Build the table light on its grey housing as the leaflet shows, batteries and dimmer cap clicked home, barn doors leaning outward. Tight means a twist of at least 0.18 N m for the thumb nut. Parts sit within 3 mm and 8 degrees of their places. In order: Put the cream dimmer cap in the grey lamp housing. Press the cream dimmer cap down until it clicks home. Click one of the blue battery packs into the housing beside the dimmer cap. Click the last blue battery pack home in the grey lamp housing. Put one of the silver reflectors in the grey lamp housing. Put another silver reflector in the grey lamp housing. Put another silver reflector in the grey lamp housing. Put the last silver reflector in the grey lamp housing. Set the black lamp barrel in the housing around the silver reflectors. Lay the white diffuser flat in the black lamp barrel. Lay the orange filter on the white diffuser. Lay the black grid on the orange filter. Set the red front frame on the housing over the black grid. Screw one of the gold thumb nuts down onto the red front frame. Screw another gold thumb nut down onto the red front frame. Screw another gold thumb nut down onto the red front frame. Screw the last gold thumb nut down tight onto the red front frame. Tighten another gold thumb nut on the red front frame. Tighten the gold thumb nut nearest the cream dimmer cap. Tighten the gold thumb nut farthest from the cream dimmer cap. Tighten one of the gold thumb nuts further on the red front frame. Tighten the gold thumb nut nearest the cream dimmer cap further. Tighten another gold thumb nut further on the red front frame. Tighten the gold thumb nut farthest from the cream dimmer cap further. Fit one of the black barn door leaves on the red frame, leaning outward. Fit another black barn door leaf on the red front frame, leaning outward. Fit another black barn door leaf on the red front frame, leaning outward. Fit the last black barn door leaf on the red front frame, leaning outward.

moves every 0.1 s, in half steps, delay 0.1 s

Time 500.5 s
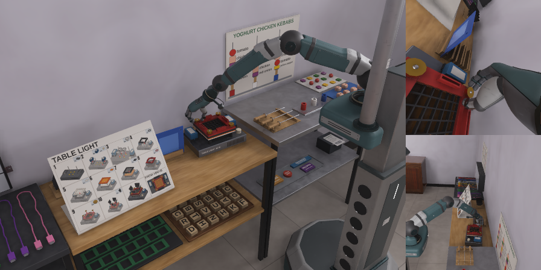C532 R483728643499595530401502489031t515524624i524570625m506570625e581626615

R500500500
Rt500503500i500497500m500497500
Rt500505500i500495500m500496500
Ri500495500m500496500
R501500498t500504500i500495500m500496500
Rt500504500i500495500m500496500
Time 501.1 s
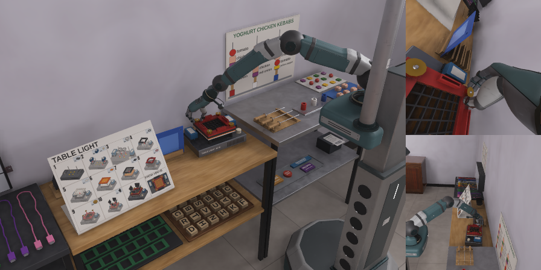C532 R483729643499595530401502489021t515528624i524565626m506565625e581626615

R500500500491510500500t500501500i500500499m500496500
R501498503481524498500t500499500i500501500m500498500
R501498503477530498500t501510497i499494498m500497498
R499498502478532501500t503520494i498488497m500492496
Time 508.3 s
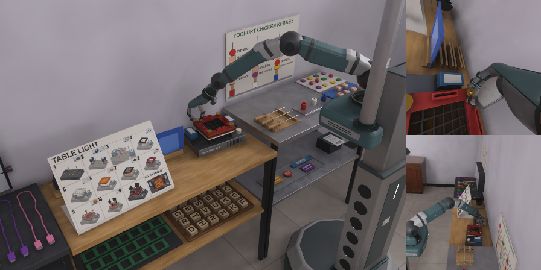C532 R483729643502600501404502527015t508532624i523561625m506562625e581628616

R502498501479534508500t514531487i498487495m500485493
R502500501478532510500
R502500501480534511500t518531487m499483493
R500500500479532513500
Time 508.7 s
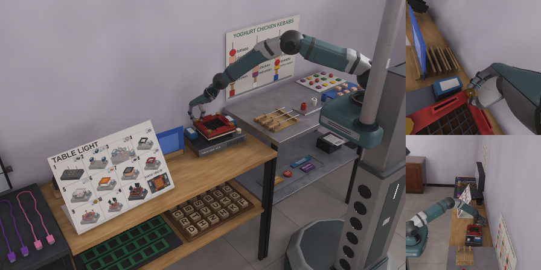C532 R483728643494599486413502549014t505533623i524560625m507563625e582627617

R501500498479530513500t520531487
R499500497484524511500
R497502497490514507500t522531487i497487495m500485493
hold
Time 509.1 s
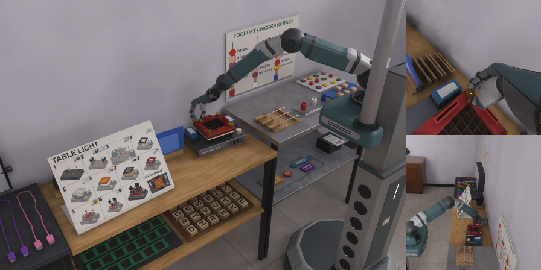C532 R483728644483596477423502564012t505533623i524561625m505562625e583625618

Rt523531486i497486495
hold
Rt524532485
hold
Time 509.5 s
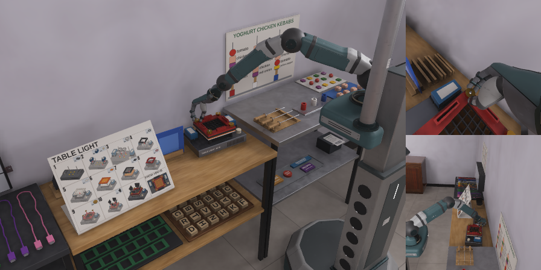C532 R483728644483596476424502564013t505534623i524561625m505561624e583625618

hold
R498500499500500500500t523531486i497484494
hold
hold
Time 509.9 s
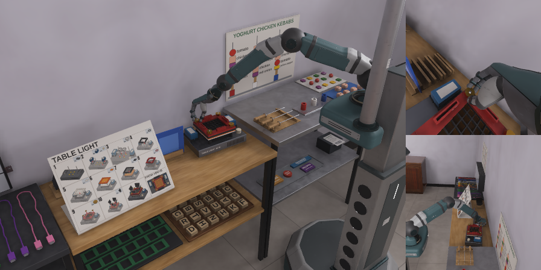C532 R483728644483596477423502564013t508533623i525562626m505561624e583625618

Ri496483493m500487495
R495500496t517526490i497486495m500489496
Rt507510498i499495499m500496499
Rt499499500i500501500m500501500
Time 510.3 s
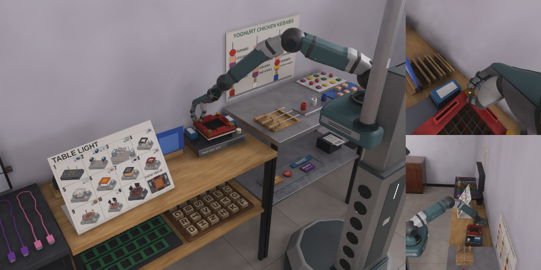C532 R483728644483596477423502564013t508533624i525562626m505561624e583625618

Rt500497500i500503500m500503500
Rt501496500i500505500m500505500
Rt505491500i499508500m501510501
Rt508492501i499505500m501510501
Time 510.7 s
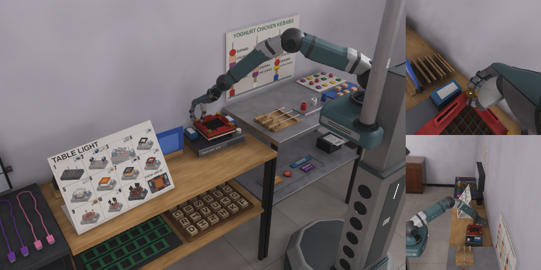C532 R483728643483596476424502565022t507528624i525566626m505565624e583625618

R502500501t507495501m501505501
Rt504500500m501499500
R498500499503494499500m500497500
R495500496508488497500m500498500
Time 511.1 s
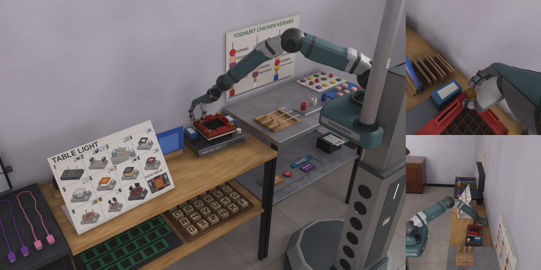C532 R483728643483596477423502564033t514523624i524570626m507571625e583625618

R496500494518474495500
R498498495527462492500
R500498496533454490500
R500500496535452489500
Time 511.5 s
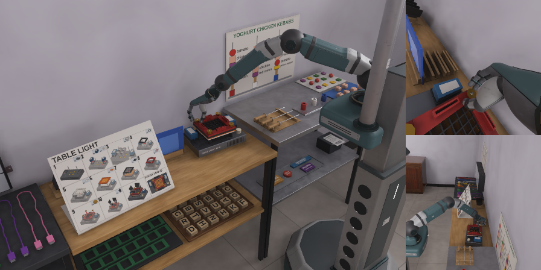C532 R482728643491599489412497547031t515523624i524570626m506570625e582626617

R500500496536450487500
R502500496536450487500
R501500498535452489500
R502500496533456490500
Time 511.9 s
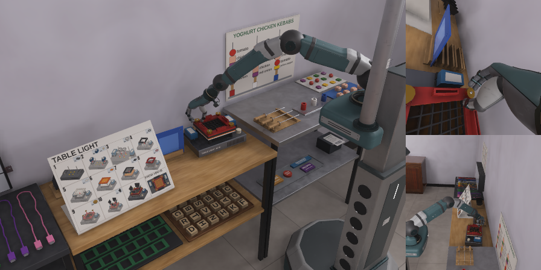C532 R483729643499599514401498512031t515523624i524570626m506570625e582626616

R502500496525468493500
R501500498515480496500
R500500500507490499500
R500500500503496499500
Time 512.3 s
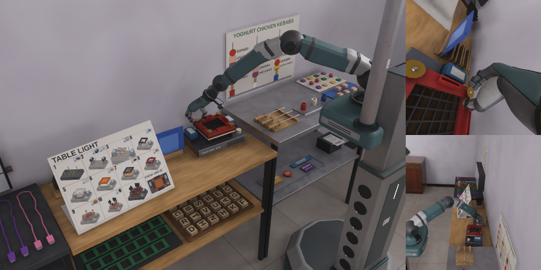C532 R483728643499596529400502491031t515523624i524570626m506570625e581626615

hold
hold
R502500501500500500500
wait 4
Rt500503500i500494499m500495500
R498500499
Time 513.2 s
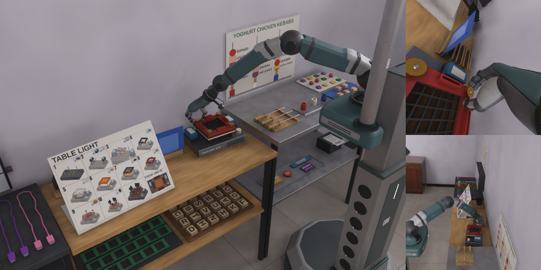C532 R483729643499595530401502490031t515523624i524570626m506570625e581626615

Rt500504501i500494500m500495500
R500500500498502499500t500503500i500501500m500495500
R501498503489512500500t500504500m500495500
R501498503480524500500t500505500m500498500
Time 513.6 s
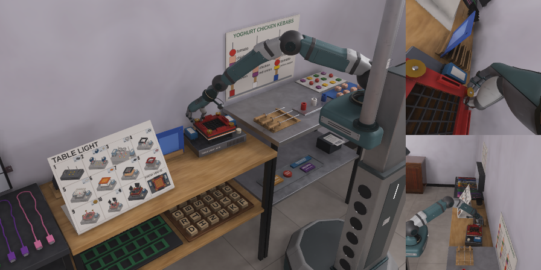C532 R483729643500596529400502491022t515528624i524566625m506564626e581626615

R499498502476530500500m500500499
R499498502476532500500t501505499i499497500m500496499
R499500502477532503500t503515495i499492498m500490496
R499500502478532506500t503516494i499491498m499489496
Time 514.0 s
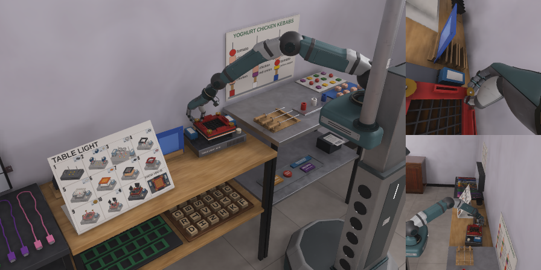C532 R483728643504599512401502513019t514530625i524565625m506563626e581627616

R499500502478532506500t504519493m499489495
R499498502478532506500t505522492i499492497m499488495
R500498500479532508500t507525491i498491497m500487494
R500498500478534510500t509527489i498491496m499485493
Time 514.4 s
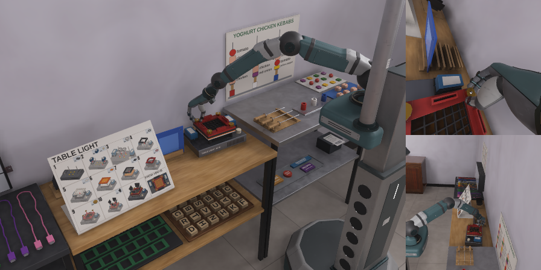C532 R483729643501600495406502535016t510531624i524562624m506562625e581628617

R500500500478534510500t511529488i498491497m499484493
R500500500480532511500
R500500500481530514500t514528489
R500502500483528514500
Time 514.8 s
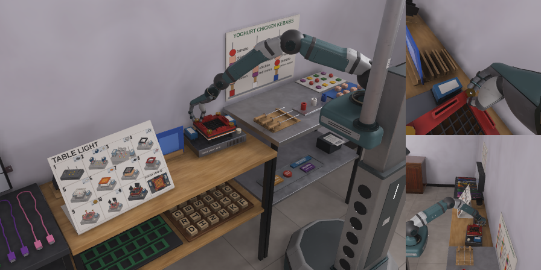C532 R483728643488597480418502558015t507531623i523561624m506563625e582626617

R499502497488518508500t516529488
R497502497494510504500
R497502497497504501500
Rt518529488m499482492
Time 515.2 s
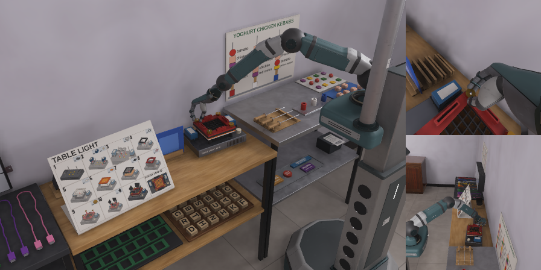C532 R483728643482596476424502564015t507532623i523561624m507563625e583625618

hold
Rt519529488m498482492
hold
Rt520530488i499491497
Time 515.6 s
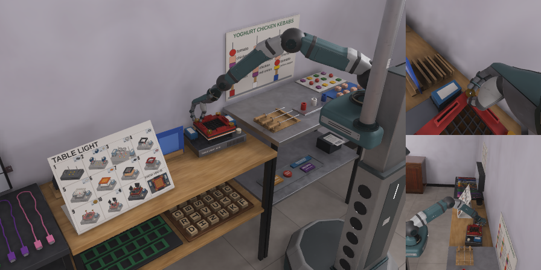C532 R483728643482596476424502564015t507531623i523561624m506563625e583625618

R498500499
Rt521530487
hold
hold
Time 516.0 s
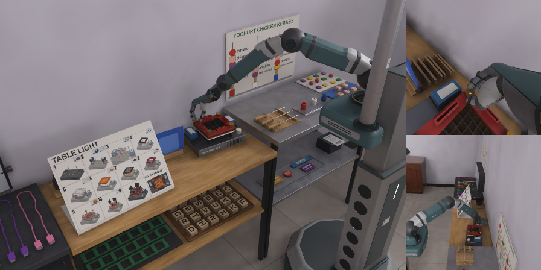C532 R483728644482596477424502564015t510531624i524561624m505562625e583625618

Rt516526489i498491497m500486494
R497500497t507511497i499496499m500494498
Rt499500500i500501500m500501500
Rt499498500i500503500m500503500
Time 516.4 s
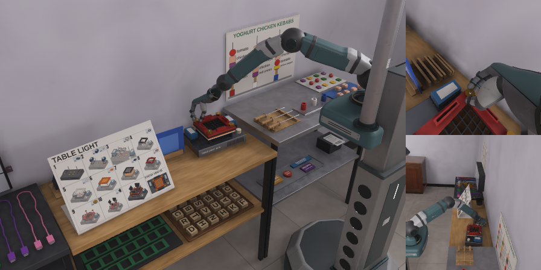C532 R483728644482596476424502565017t510530624i523562625m506562625e583625618

Rt500496500i500505500m500505500
Rt504493500i500507500m500507500
Rt506494500i500504500m500506500
Rt504497500i500502500m501503500
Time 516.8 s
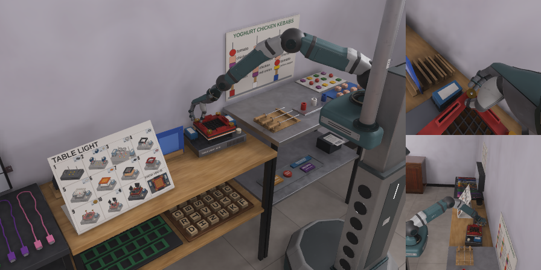C532 R482728643482596476424502565031t512523624i524569625m506570625e583625618

R501500503t502500500m501500500
Ri500501500
hold
R501500498t501501500
hold
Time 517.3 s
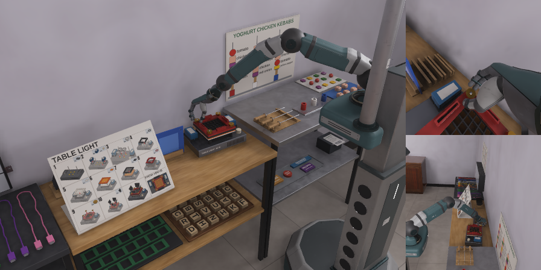C532 R483728644482596476424502565031t514523624i524569625m507570625e583625618

hold
hold
R500494500
R504486502
R519476517500504500500
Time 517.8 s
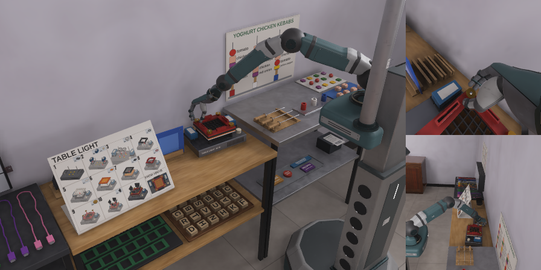C532 R483728643482596476424502565031t515523624i524570625m507570625e583624618

R540470537500506500500
R566470559501510498500
R585474575503514499500
R598476580503516499500
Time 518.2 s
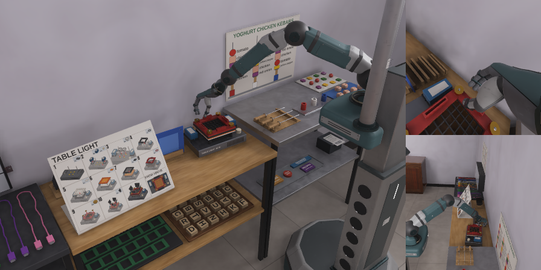C532 R490723650482596478427502568031t515523624i524570625m507570625e587617620

R605478579503516499500
R609478574502516496500
R613478571502516496500
R615478566502516496500
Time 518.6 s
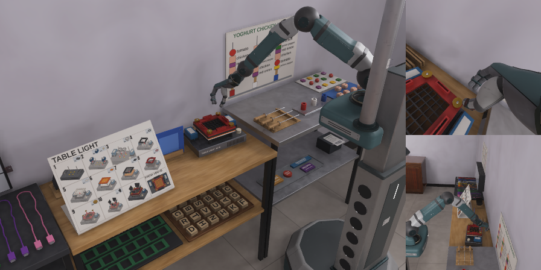C532 R511718666480596481435501576031t515523624i524570625m507570625e598605626

R618478560503516497500
R620476555503518497500
R622476549502518496500
R626476542502518496500
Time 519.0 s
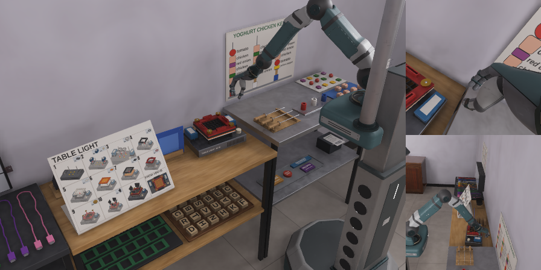C532 R536713679479597486445500583031t515523624i524570625m507570625e610595630

R625476538502518496500
R626476536502518496500
R625480539502520496500
R622488551502522496500
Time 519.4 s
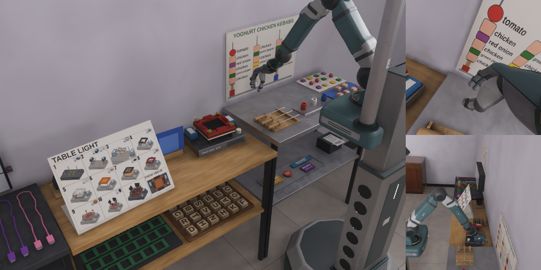C532 R565707687479597490458500591031t515523624i524570625m507570625e627585630

R616494564502522496500
R614498574502524495500
R616500575502524495500
R617500571502524495500
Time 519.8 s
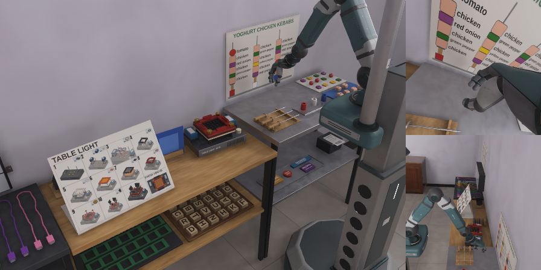C532 R585706698480598495472499596031t515523624i524570625m507570625e634583632

R622500566502524495500
R624500561502524495500
R627502554500524496500
R630502546500524496500
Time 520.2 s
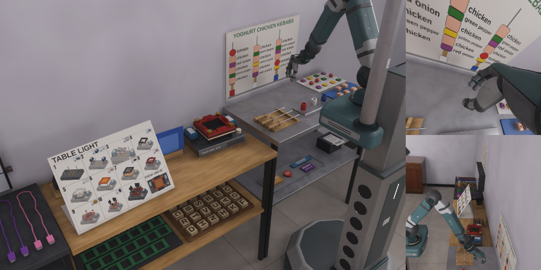C532 R609706712482598499489499599031t515523624i524570625m507570625e643583636

R635500540502524495500
R637500532502524495500
R637500525500524496500
R639500517500524496500
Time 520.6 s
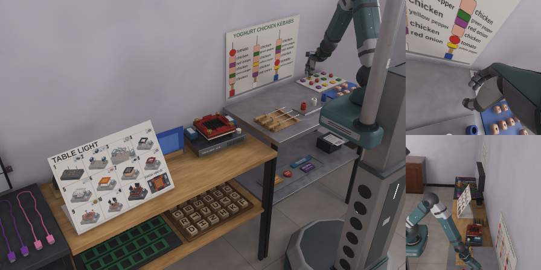C532 R636706719485599502506498600031t515523624i524570625m507570625e652583639

R639500511500524496500
R639500502501524494500
R638500495500524496500
R637500486500524496500
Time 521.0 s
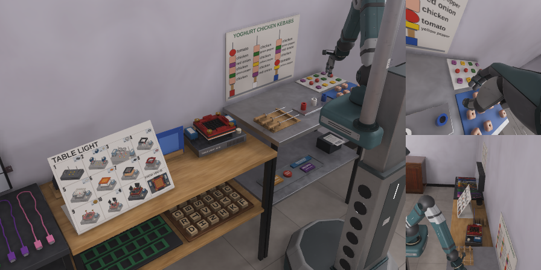C532 R667706721489599505526498597031t515523624i524570625m507570625e665583639

R640500480500524496500
R638500475498524495500
R637500471498524495500
R637500473498522495500
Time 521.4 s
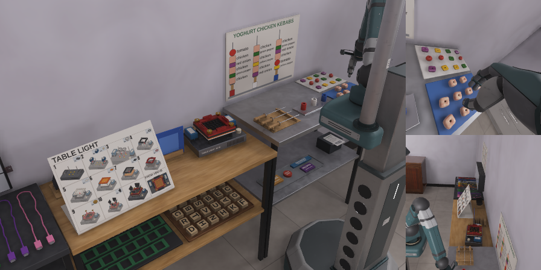C532 R691706718492600506540498592031t515523624i524570625m507570625e672583638

R637502477498522495500
R638502480498522495500
R639500478500522496500
R637500473500522496500
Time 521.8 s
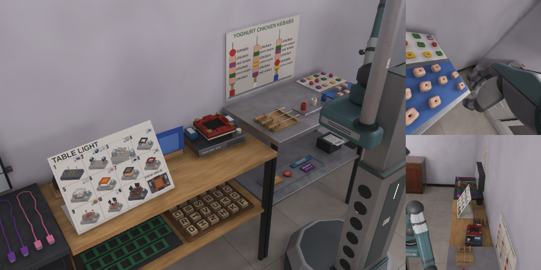C532 R718707713496600505554498584031t515523624i524570625m507570625e682585636

R634500467497520497500
R633500460497520497500
R632500453497520497500
R626500446498520495500
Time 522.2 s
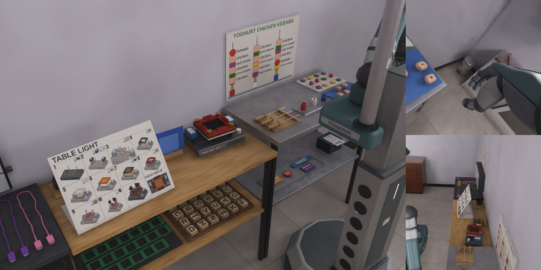C532 R745706707499600504567498575031t515523624i524570625m507570625e693589635

R622500440498520495500
R614500439497518497500
R605500439497516497500
R578500451499512497500
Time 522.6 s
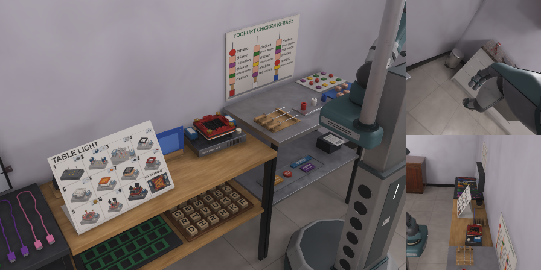C532 R773707694501600502577498564031t515523624i524570625m507570625e705594630

R549498467499508497500
R522498484
R510500493500502500500
hold
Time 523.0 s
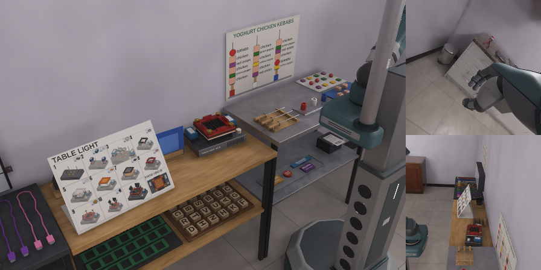C532 R782706688502600502580497560031t515523624i524570625m507570625e708595629

R501500498
hold
B499500503
B498500509
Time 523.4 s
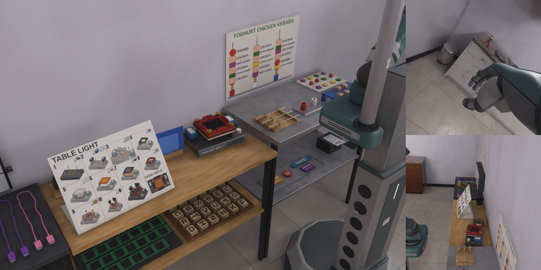C532 R782707688502600502580497559031t515523624i524570625m507570625e708595629

B497500517
B496500524
R497500501 B495500530
B493500536
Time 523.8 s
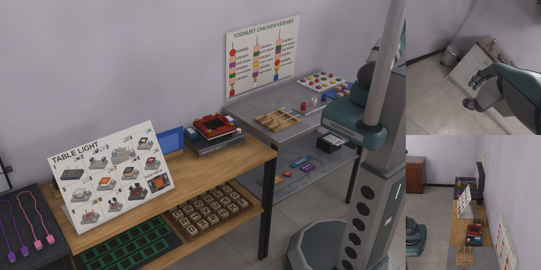C532 R777707693502600502577497563031t515523624i524570625m507570625e707595629

B492500542
R500498500 B491500548
B490499554
R499500502 B488499560
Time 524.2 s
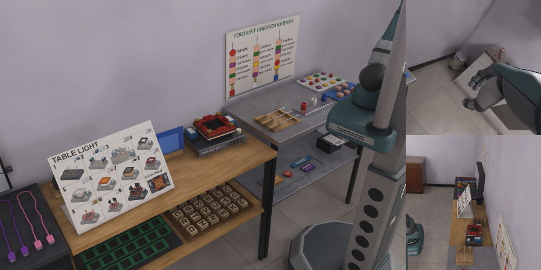C532 R764706703502600502569497573031t515523624i524570625m507570625e702595631

B487499564
R500500500 B487499568
B487499572
B486499577
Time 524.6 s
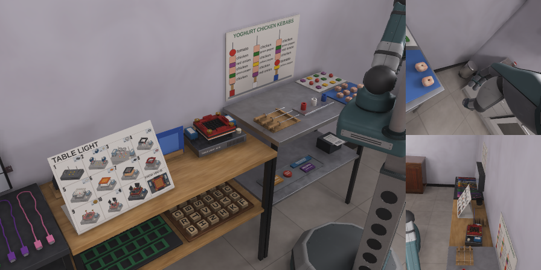C532 R742706716501600502553497585031t515523624i524570625m507570625e695595633

B485499579
R500500500 B484499582
B483499584
B483499587
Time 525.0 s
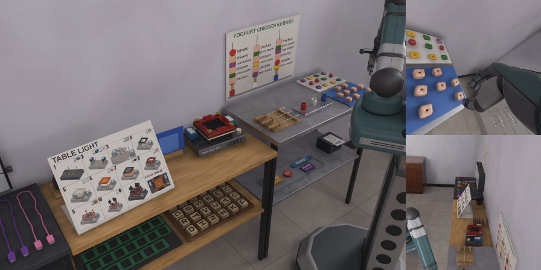C532 R712706724501600503532497595031t515523624i524570625m507570625e687595633

B484499588
B484498588
B483498588
B483498587
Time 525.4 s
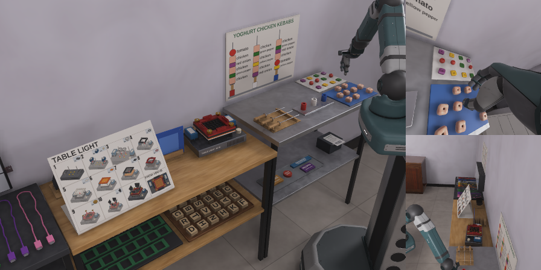C532 R678707726500600503507497600031t515523624i524570625m507570625e677595631

B484498586
B484498584
B484498582
B485499579
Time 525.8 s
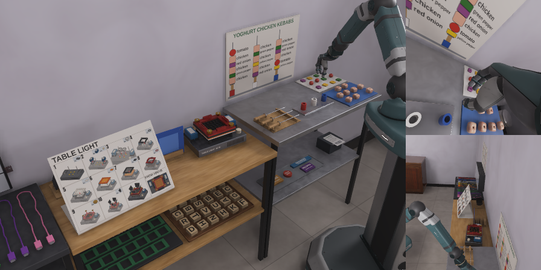C532 R642707717499600503479497598031t515523624i524570625m507570625e667595625

B486499576
B486499573
B486499570
B488499565
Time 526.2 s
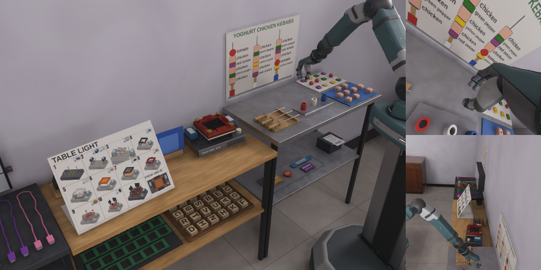C532 R617707704499600502458497591031t515523624i524570625m507570625e661595620

B489499560
B490499555
R500500500 B490499550
B492499544
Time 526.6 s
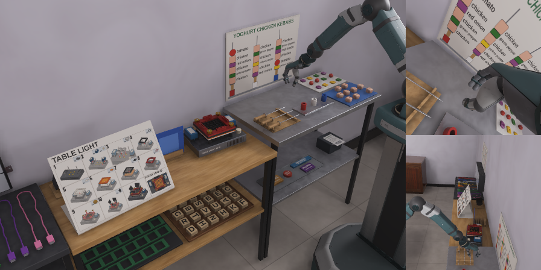C532 R602707692498600502445497584031t515523624i524570625m507570625e658595616

B493499537
B494499531
R500500500 B495499525
B497499518
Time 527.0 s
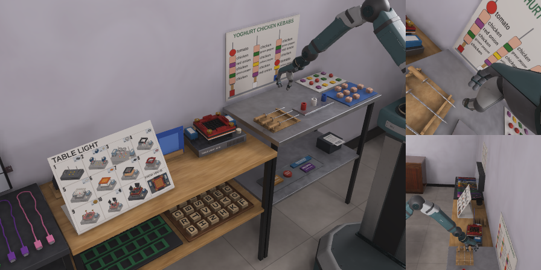C532 R592707683498600502437497577031t515523624i524570625m507570625e656595612

R502500501 B498499511
B500499505
B505499502
B514499501
